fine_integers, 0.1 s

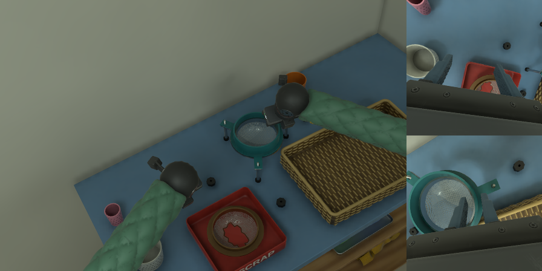R 937 -246 122, 43 -8 -90, -19 -98 0, 26. L 826 139 168, 41 -6 -91, 5 -99 9, 80. Camera 108 327 1288, 59 -23 -77, -47 -88 -9
93736,-24579,12185,30045,-2891,6984,2639,82569,13889,16839,29971,1097,6464,7951

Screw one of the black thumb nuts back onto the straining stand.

93573,-22619,15045,30150,-583,6117,2639,82530,13891,16882,29970,1095,6466,7951
